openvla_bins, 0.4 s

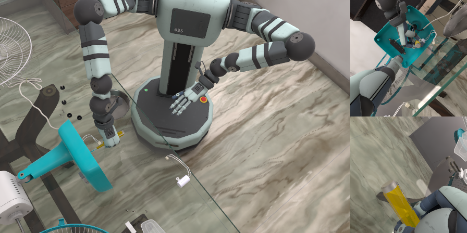R -248 93 1171, -35 31 88, 51 86 -9, 0, tips 14 36 103, 15 42 104, 5 39 52, -9 36 47. L 38 -42 1232, -31 64 70, 66 -38 65, 23, tips 47 -87 62, 23 -122 80, 4 -124 91, -15 -121 82. Camera 1133, 11 -50 -86

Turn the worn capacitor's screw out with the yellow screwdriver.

130 130 126 80 159 111 0 128 128 128 128 128 128 128 128 128 128 128 128 128 128 128 128 128 128 76 128 128 128 128 128 128 128 125 125 128 128 128
